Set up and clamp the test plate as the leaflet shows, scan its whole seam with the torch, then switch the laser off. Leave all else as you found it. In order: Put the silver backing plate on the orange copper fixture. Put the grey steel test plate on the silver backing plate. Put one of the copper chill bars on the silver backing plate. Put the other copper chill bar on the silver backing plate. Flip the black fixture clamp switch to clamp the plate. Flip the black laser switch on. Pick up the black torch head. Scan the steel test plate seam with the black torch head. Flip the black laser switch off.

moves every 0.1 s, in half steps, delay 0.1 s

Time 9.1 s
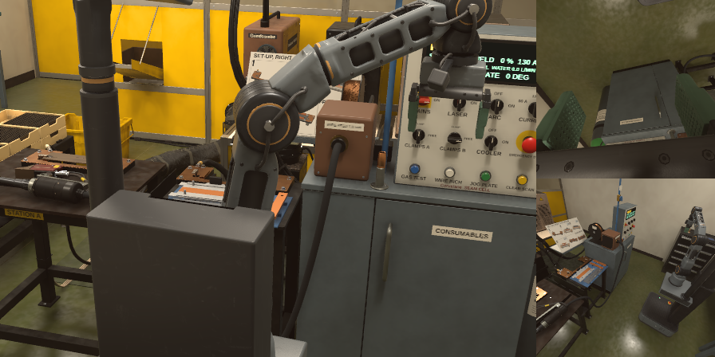C522 R573573497500600500404500528094e501566489

hold
B501500503
B503500511
B506500523
B510500535
R499500503 B513501545
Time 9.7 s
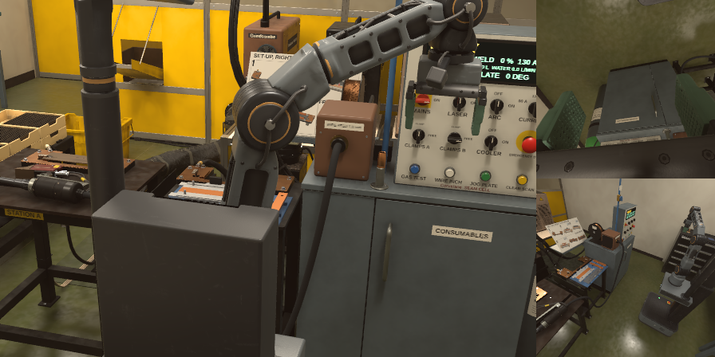C522 R572573502500600500403500524094e501566490

B515501554
B517501561
B519501567
B521501573
B522502576
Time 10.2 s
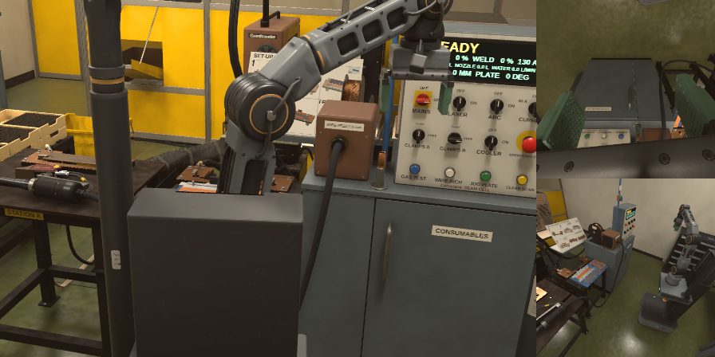C522 R565573530500600500400500502094e498566501

B522502579
B522502578
B522502575
B521502571
B519501567
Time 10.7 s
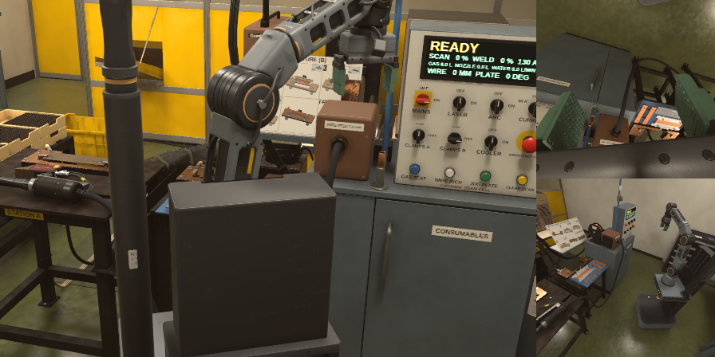C522 R547573563500600500404500472094e491566516

R500500500 B517501560
B515501554
B513501545
B510501535
B507501523
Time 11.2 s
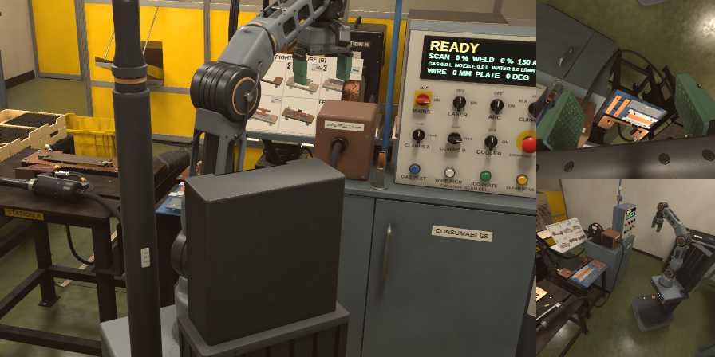C522 R528573582500600500412500453094e483566525

B504501512
R504500498 B503500503
B509500497
R500500500 B519500493
B530500489
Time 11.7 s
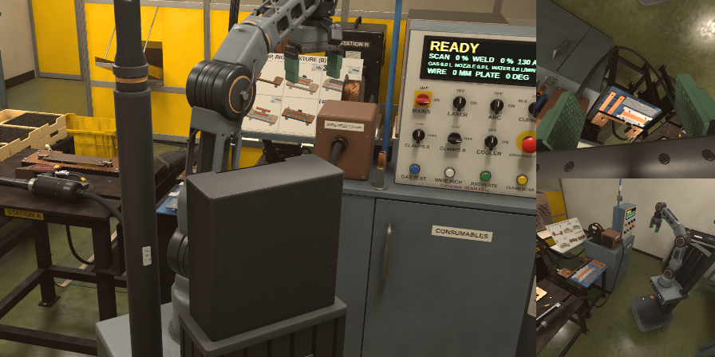C522 R525573586500600500413500451094e481566528

B539500484
B547499481
B554499479
B560499478
B565499478
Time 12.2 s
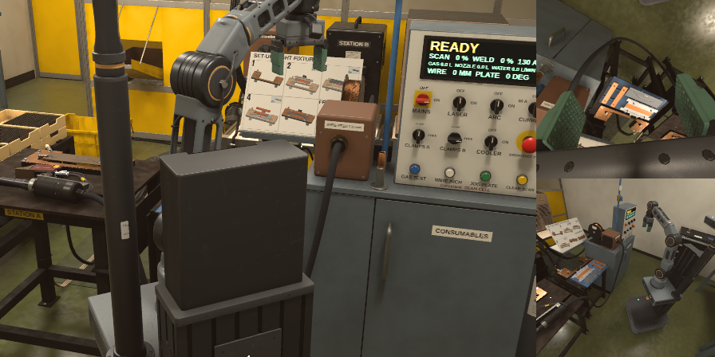C522 R518573605500600500410500456094e471566548

B567498476
B568498476
B567498477
B564499480
B560499481
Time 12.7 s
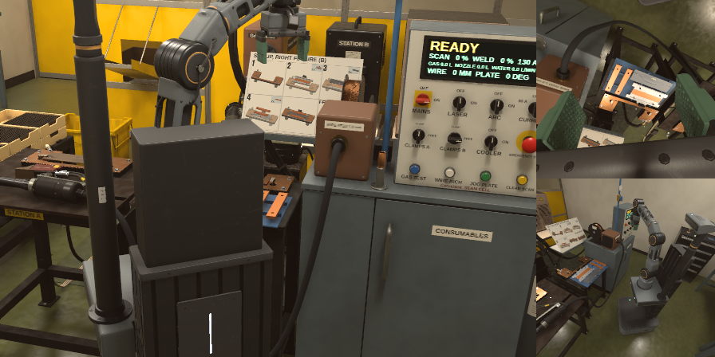C522 R509573634500600500407500464094e459566581

B554499482
B547499483
B538499488
B529499491
B519500495
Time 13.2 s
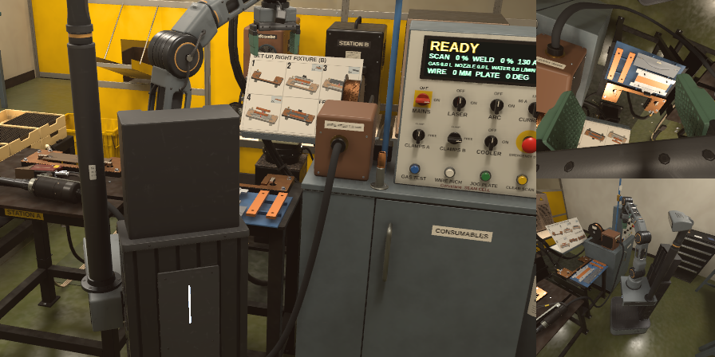C522 R505574655500600500405500470094e451566607

B509500499
hold
hold
hold
B500500500
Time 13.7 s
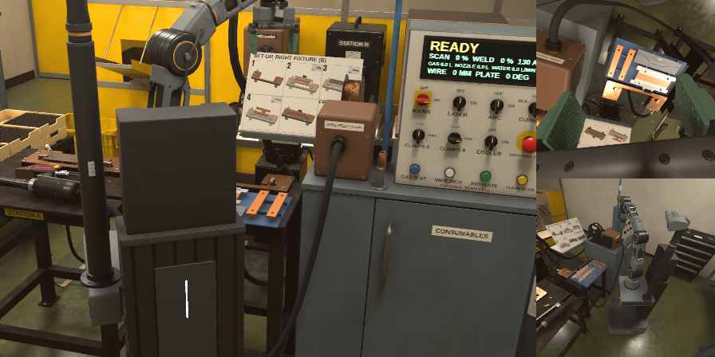C522 R505573658500600500405500470094e449566612

B503500494
B508500482
B514500466
B519499452
R502500499 B524499441
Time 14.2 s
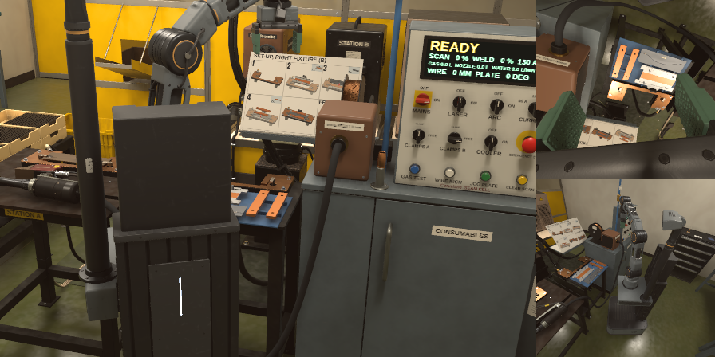C522 R508573658500600500403500477094e449566614

B528498434
B531498429
B532498428
B531498430
B528498434
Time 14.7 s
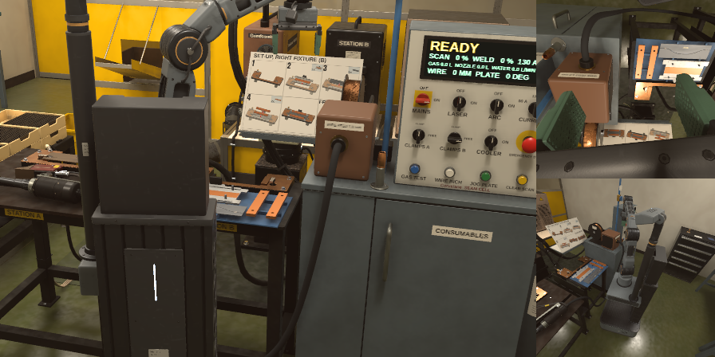C522 R520573656500600500400500502094e453566628

B525498443
B520499455
B514499469
R500500500 B508499482
hold
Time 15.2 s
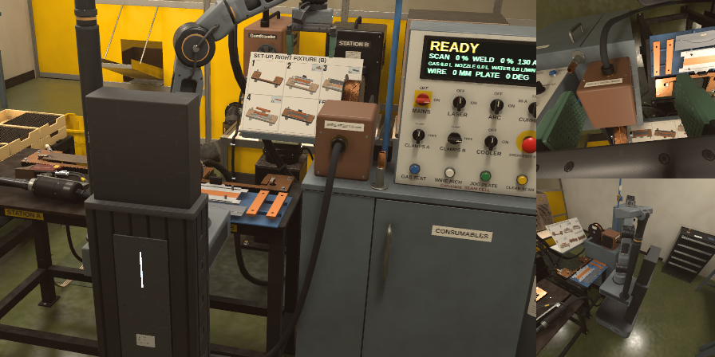C522 R529573652500600500402500520094e457566638

R498500501
hold
hold
hold
hold
R489516514500506500460 B500500500
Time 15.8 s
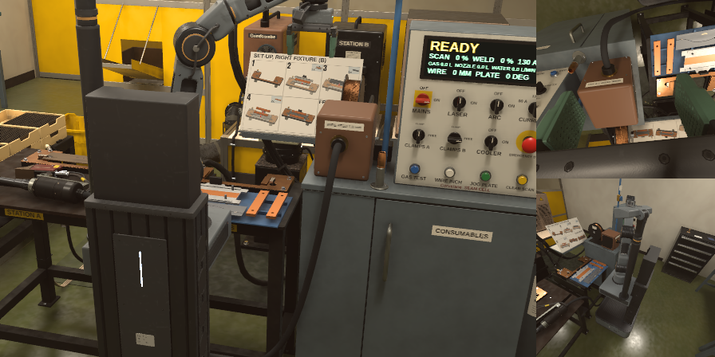C522 R529573652500600500402500521094e457566638

R477534534500514500460
R461554553500522500460
R452570566500528500460
R448580575500532500460
R445582578502532499463
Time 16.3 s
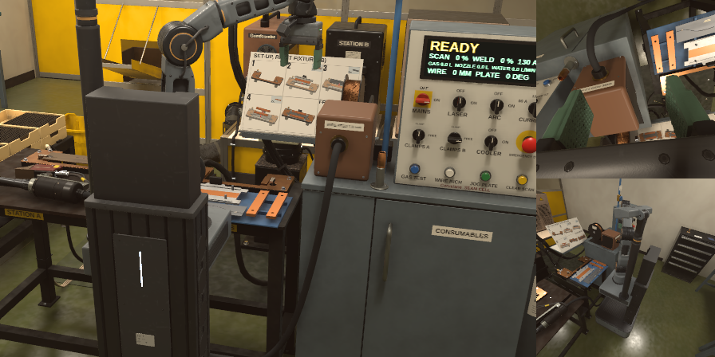C522 R521585663500600500406500535072e448565636

R445582578502532499500
R442582577501534502500
R443582579501534502500
R445582578502532499500
R445582578502532499500
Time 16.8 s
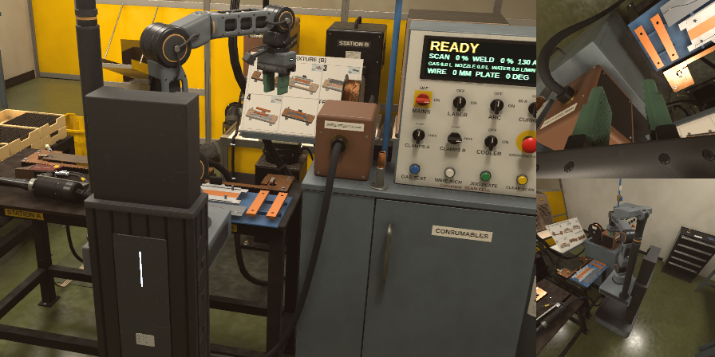C522 R506608684500600499422500563035e441566632

R444584577503534501500
R445584578503534501500
R445582578501532502500
R445584578501532502500
R445586578503534501500
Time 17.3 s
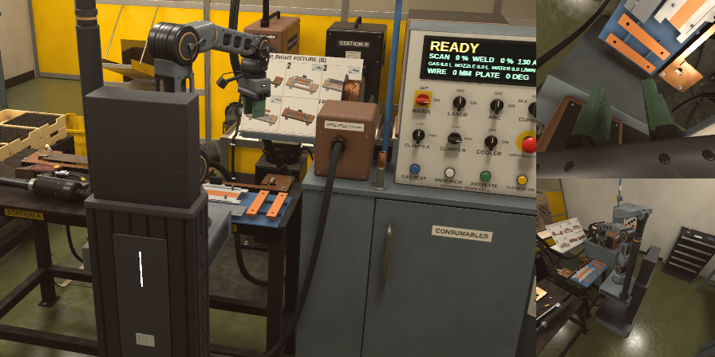C522 R491631705500600499445501584035e447565636

R445584578503534501500
R445584578503532501500
R446584580502532499500
R445584578500532500500
R445584578501534502500
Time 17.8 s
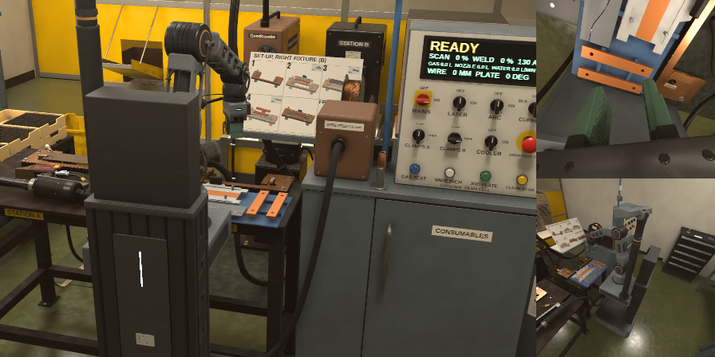C522 R476654726501600500473501596035e453568654

R446584580503534501500
R446584580503532501500
R446586580503532501500
R449584577502532499500
R450578571502530499500
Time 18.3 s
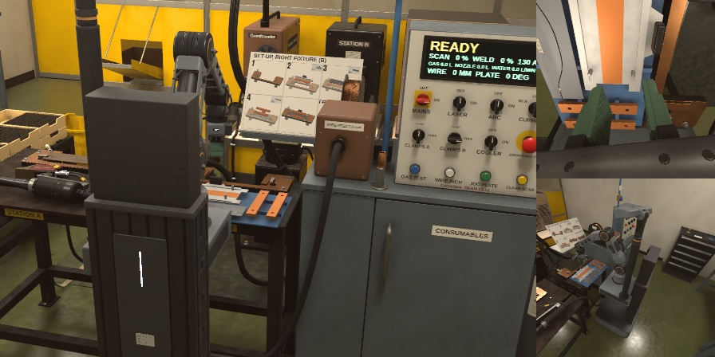C522 R462677747500600499504501600035e453578679

R461560557503524501500
R475540539501516502500
R489520519501508502500
hold
R501500502
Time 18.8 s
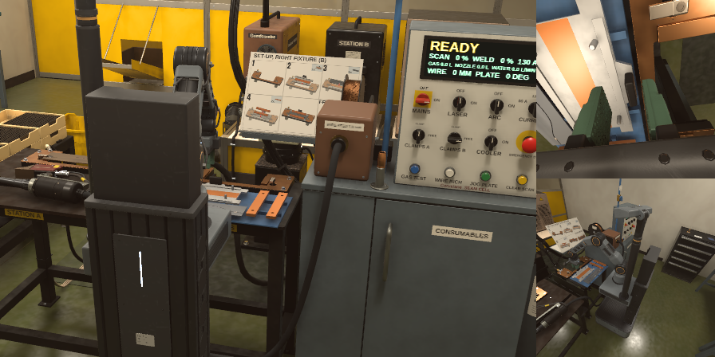C522 R453691760500600499523501597035e450590693

hold
R503502501
R516516497
R530534494
R535548494
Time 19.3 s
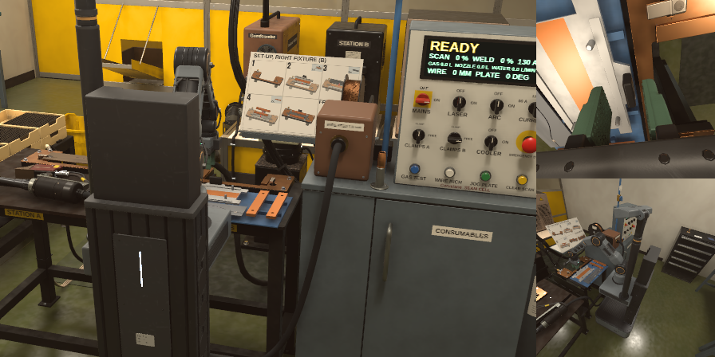C522 R454692760500600500523500597035e450590694

R530550494
R520546495
R510538497
R504522498
hold
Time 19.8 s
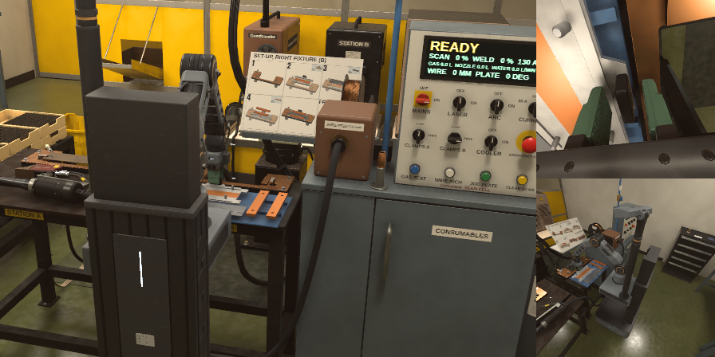C522 R461704758500600500523500597035e454596698

hold
R498498501500500500465
hold
R500500500
hold
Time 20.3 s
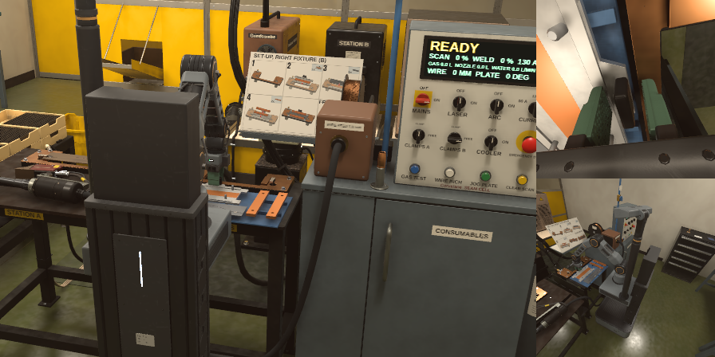C522 R460705758500600500523500597030e454597699

hold
hold
hold
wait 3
R500478500
R502456504
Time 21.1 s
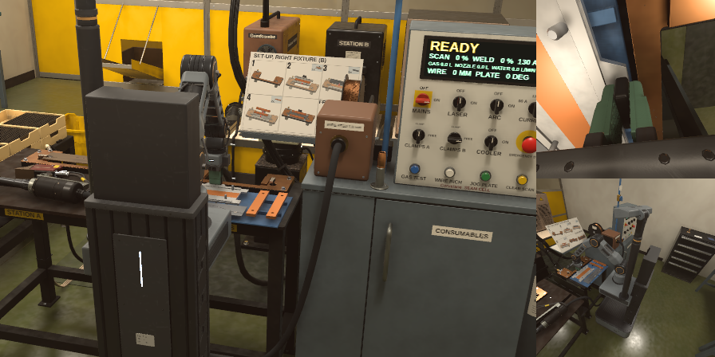C522 R461705758500600500523500597012e454597699

R509436513500500500500
R519430529499500498500
R535448557501500497500
R547472577504500498500
R554486587504500498500
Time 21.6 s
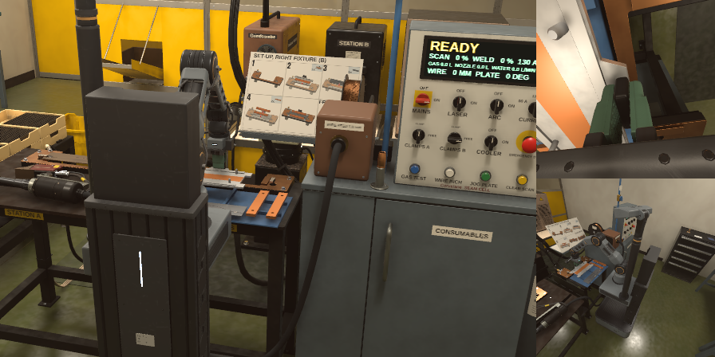C522 R465692765501600502523497597012e455594696

R554484587503500496500
R552488584503502496500
R547496573504502498500
R530510548502500499500
R513522522
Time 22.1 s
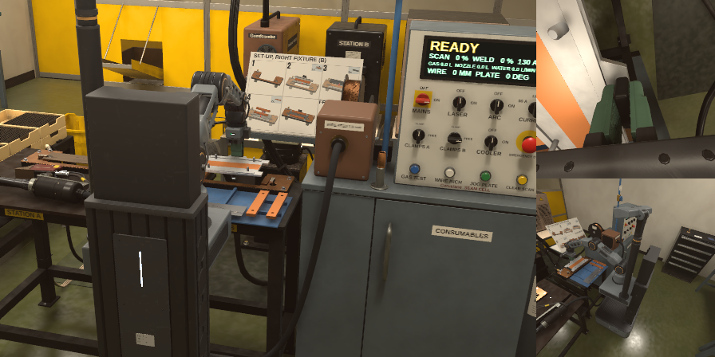C522 R479689788504600506524493597012e461612707

R503516505
R500502500
hold
hold
hold
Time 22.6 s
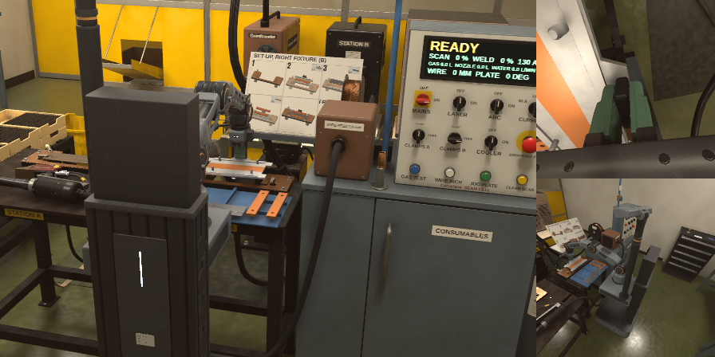C522 R481693791504600507523492597012e462618709

hold
hold
R498494496496500500500
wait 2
R501496497
hold
R501506497
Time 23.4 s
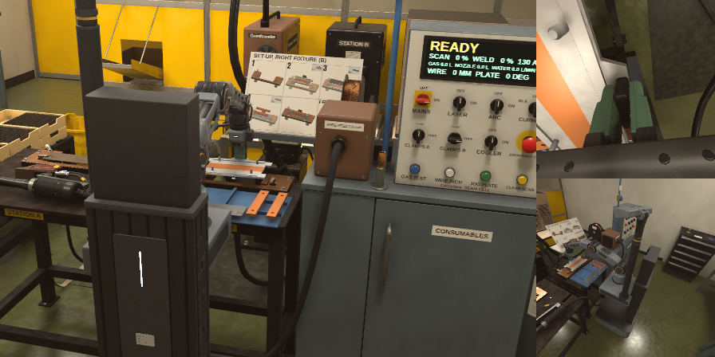C522 R481693791505600506523493597012e462618709

R500524496
R500530496
R500520496
R498508496
R498504496
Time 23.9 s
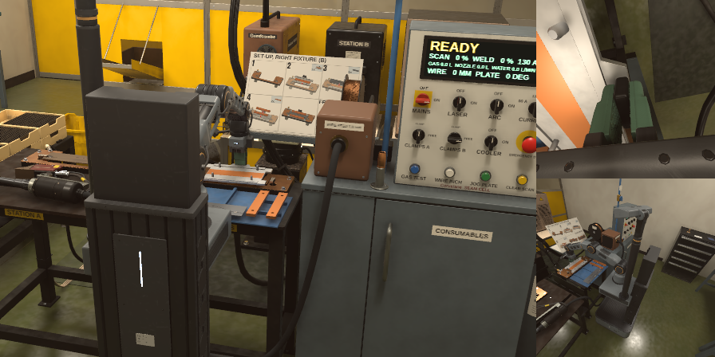C522 R481699791505600507523493597012e462621710

R497502499
R497498499
R495496498
R493496499498500501500
R496498500
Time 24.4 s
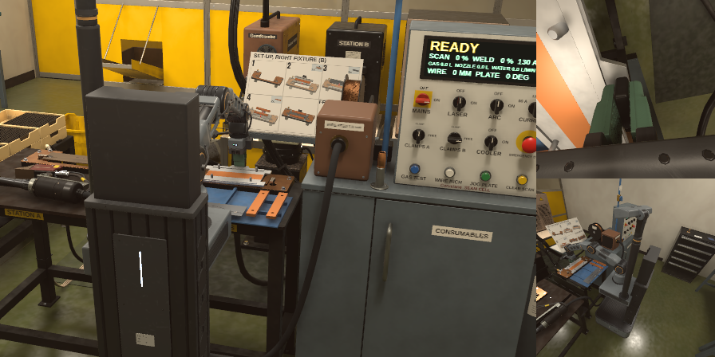C522 R480700791504600506523493597012e462621710

R497500499498500505500
R501502502
R503498505
R504500505496500502500
R504504503492500502500
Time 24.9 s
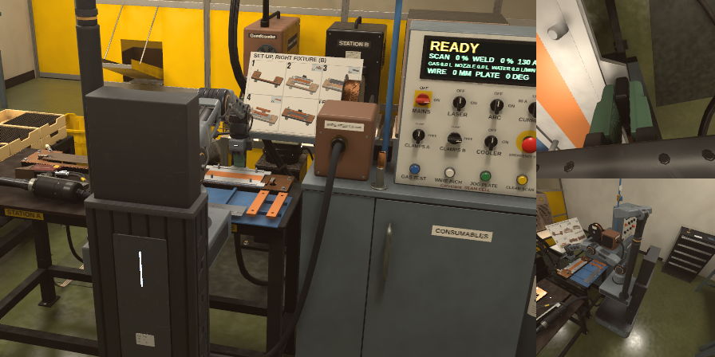C522 R480701792502600506523493597012e463624710

R502508499490500503500
R499510498490500503500
R500506496
R498502496496500500500
hold
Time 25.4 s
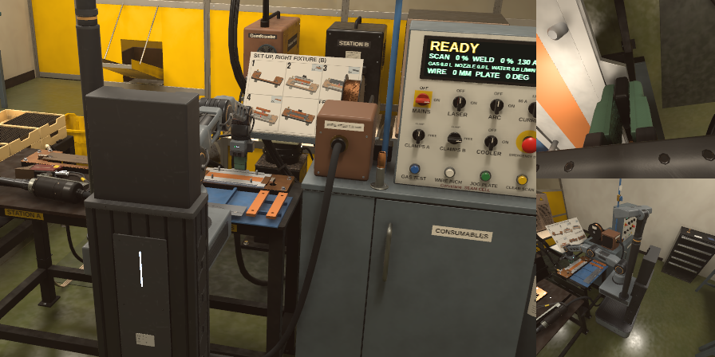C522 R480704792500600500523500597012e463632712

hold
R500502500502500499510
hold
hold
hold
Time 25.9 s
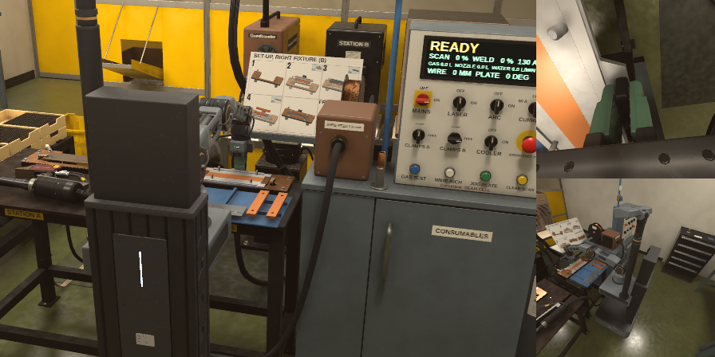C522 R480704792500600500523500597016e463632712

hold
hold
R500498500
R499480498
R496462497500500500540
R482448486500500500540
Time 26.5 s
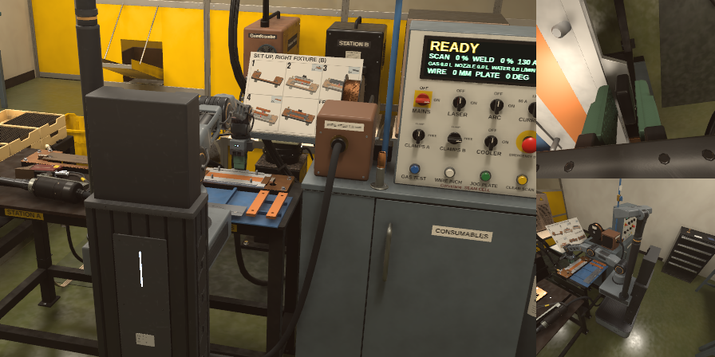C522 R480701792500600501523499597022e463630712

R464444473500500500540
R445452460500500500540
R433466450498500501540
R430474448498500501540
R435476449500500500537
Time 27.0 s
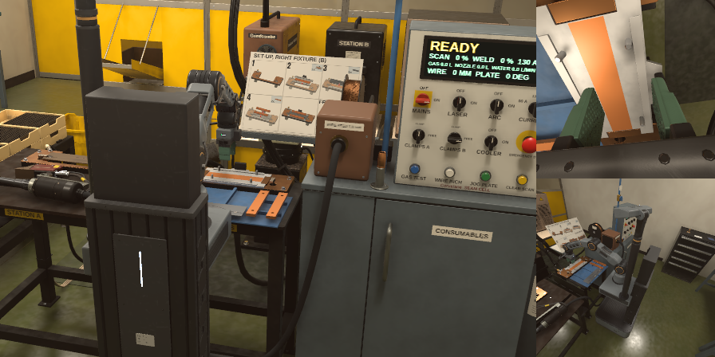C522 R467690782500600500523500597056e457609706

R449482460
R465488475
R483494488
hold
hold
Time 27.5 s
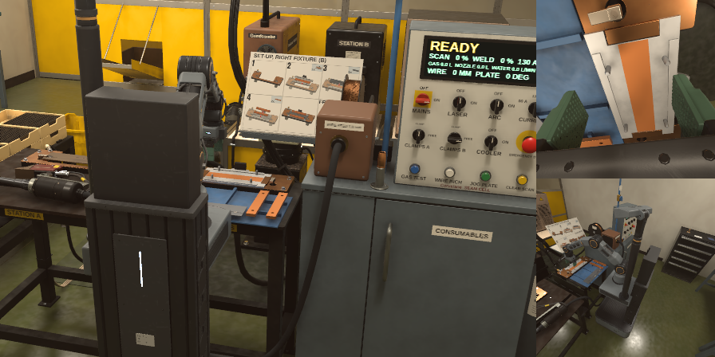C522 R457686774500600501523499597088e452598699

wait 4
R501500502
hold
hold
hold
R498502479
R495506453
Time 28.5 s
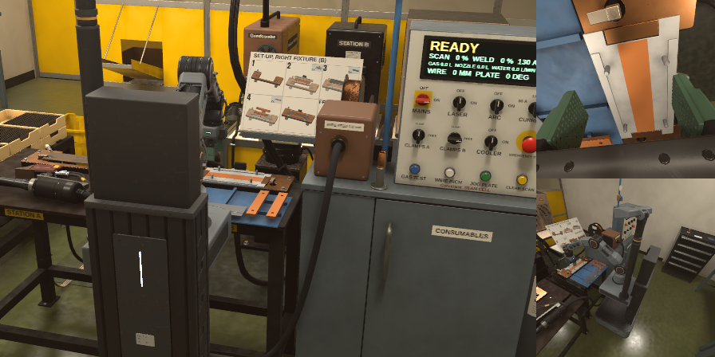C522 R457686775500600500523500597088e452598700

R491508422
R489512401
R489514387
R488516381
R488514381
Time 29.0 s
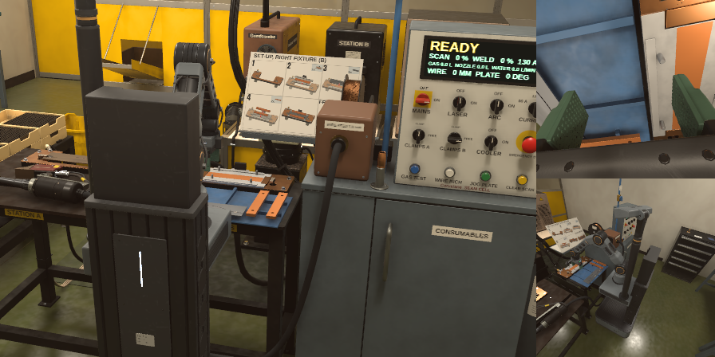C522 R455689753500600501523499597088e451585688

R488514381498498501500
R488514385
R488514394
R492510419
R494506447
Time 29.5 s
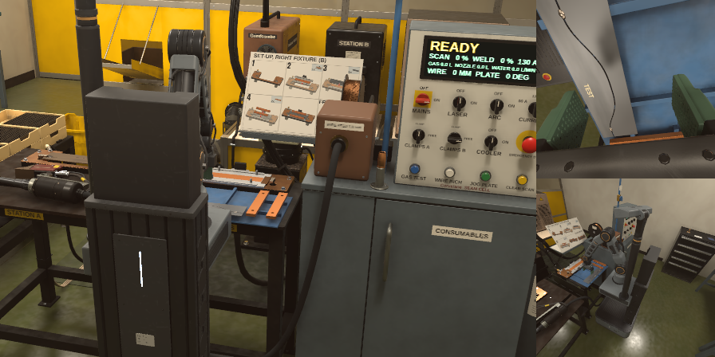C522 R451693721500600501522499597088e449575673

R497504475
hold
R500500500
hold
R502502499
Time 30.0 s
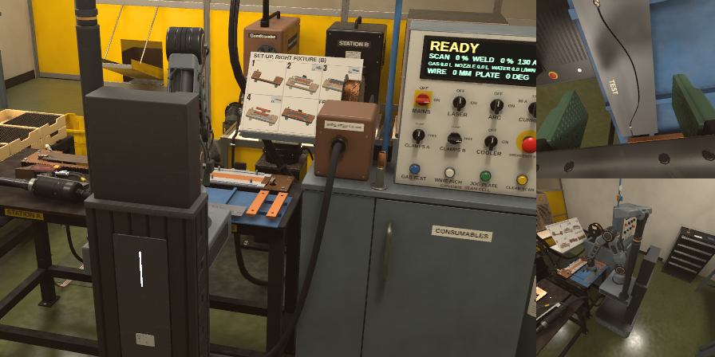C522 R450694714500600500522500597088e449573670

R513518498
R524534495
R527546496
R524550495
R516546497
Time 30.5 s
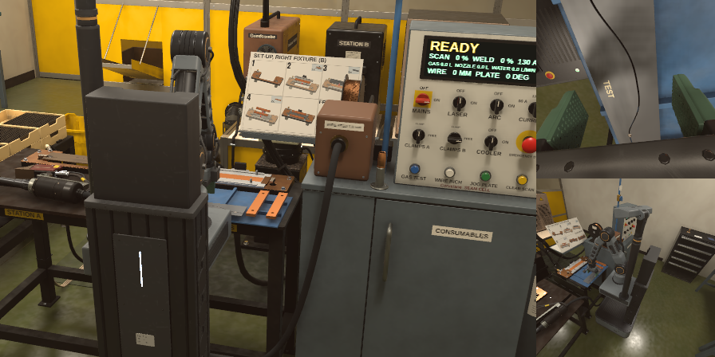C522 R455702713500600500522500597088e451576675

R508536498
R502520499
hold
hold
R500498500500500500466
hold
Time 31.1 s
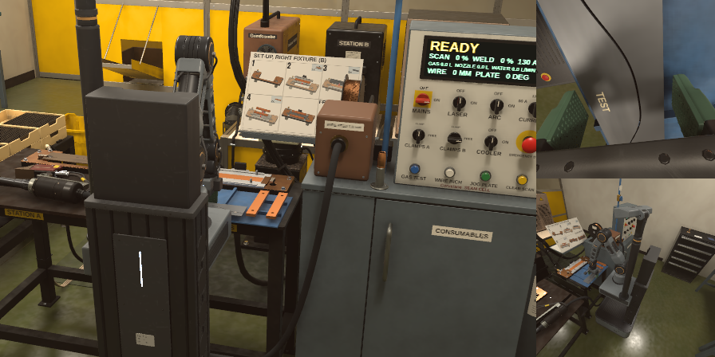C522 R457709713500600500522500597088e453581682

R500500500
hold
hold
hold
hold
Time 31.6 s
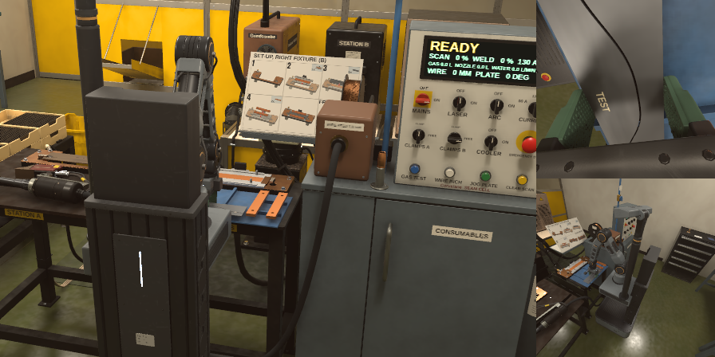C522 R457709713500600500522500597072e453581682

hold
R500476500
R501450506
R508438530
R518442560
R529464591
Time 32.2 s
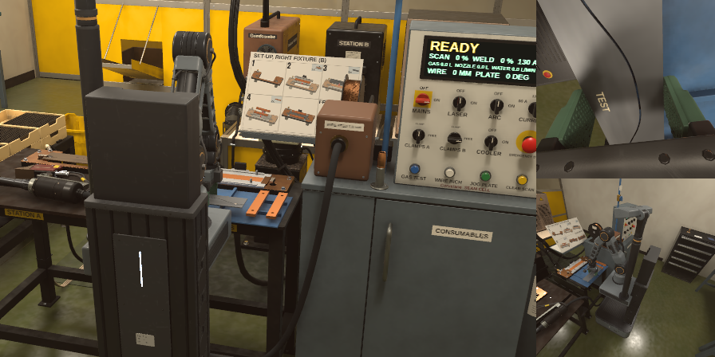C522 R457700715500600500522500598072e452576676

R535486612
R538498622
R539498624
R539498621502502499500
R539498619
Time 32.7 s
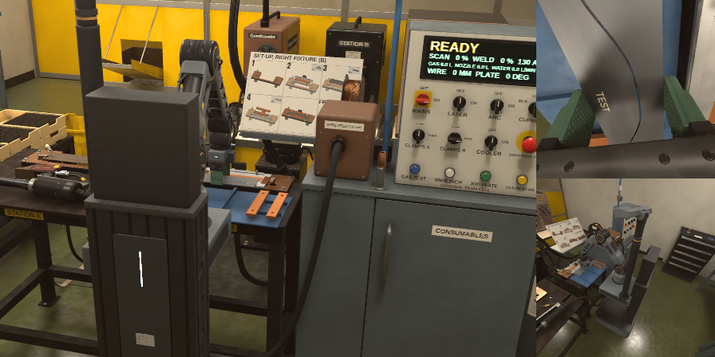C522 R467696745500600499522501597072e457585688

R536500614
R532502600
R520516568
R511526535
R504518512
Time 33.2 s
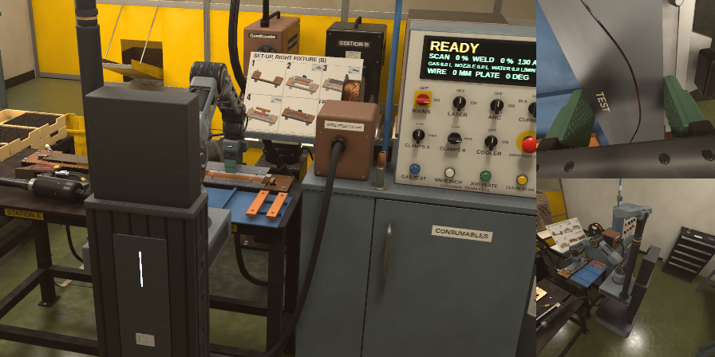C522 R476698772500600499523501597072e461603702

R502504504
hold
hold
R499506498
R500514500
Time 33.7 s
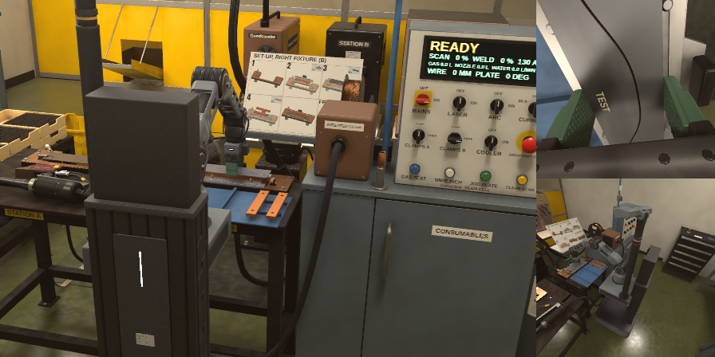C522 R476700774500600500523500597072e461606704

R498518501
R500516500
R500508500
hold
hold
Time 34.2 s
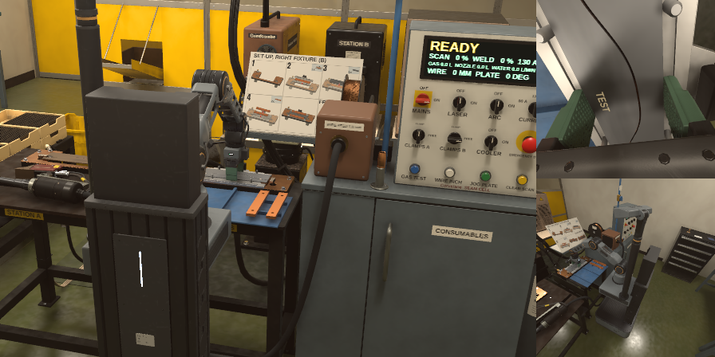C522 R476705774500600500523500597072e462609705

R500500500500500500510
R500500500500500500508
hold
hold
hold
hold
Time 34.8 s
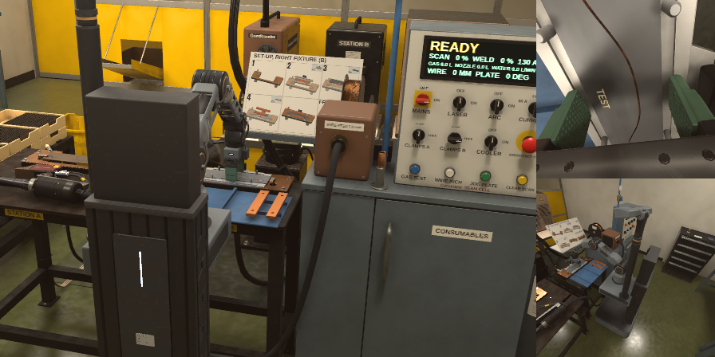C522 R476705774500600500523500597081e462609705

R500492500
R500478500
R494464501500500500505
R484454503
R478456504
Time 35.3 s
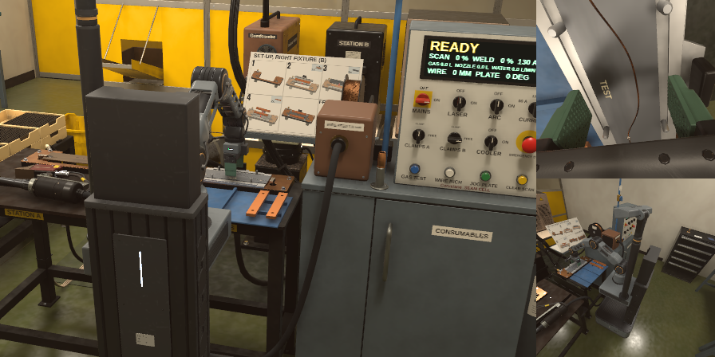C522 R475699774500600500523500597080e461606704

R478464504
R486478503
hold
R498500501
hold
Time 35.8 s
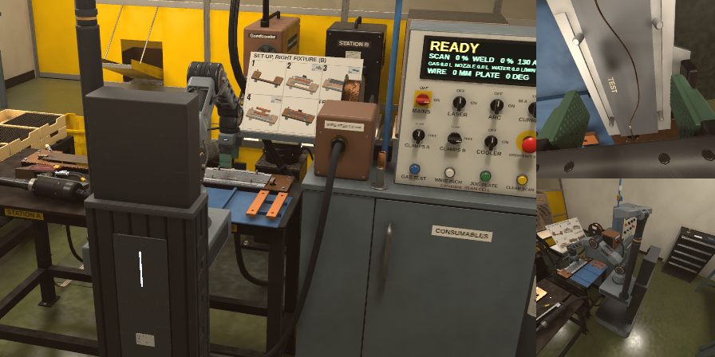C522 R471692775500600500523500597085e459602702

R500500500
hold
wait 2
R511500481500484500477
R523500460500464500500
R531500440500448500500
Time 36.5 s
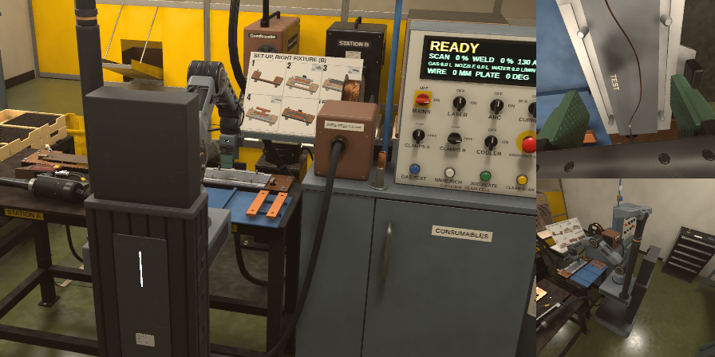C522 R473693772500600500514500599085e459601701

R536500429500438500500
R541500424500434500500
R541500424500434500500
R541502424499434498500
R541500424499432498500
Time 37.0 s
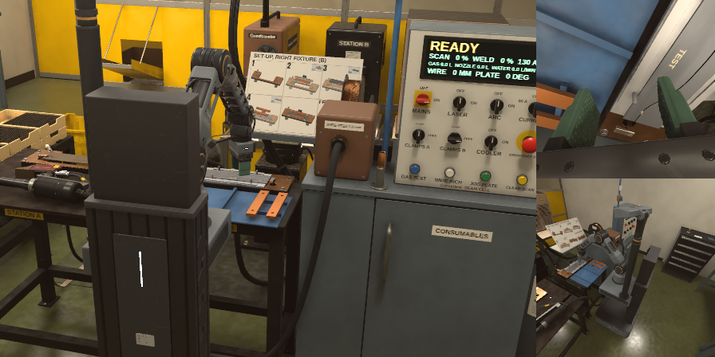C522 R483693752500600501457499590062e463590691

R541500424497432499500
R541502424498432501500
R541502424498432501500
R540500427499436498500
R531500440499446498500
